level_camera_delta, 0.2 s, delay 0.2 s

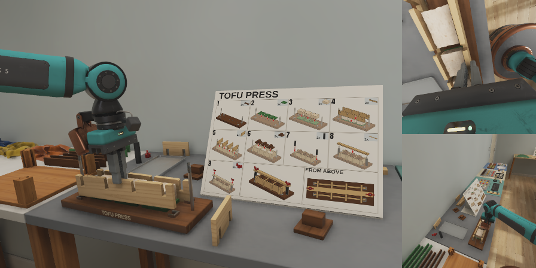R -211 238 666, 2 100 -1, -45 0 -89, 9. Base. Camera 1185, -2 22 98, 100 7 0

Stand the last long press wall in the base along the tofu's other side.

R498508501500500500492 B500500500
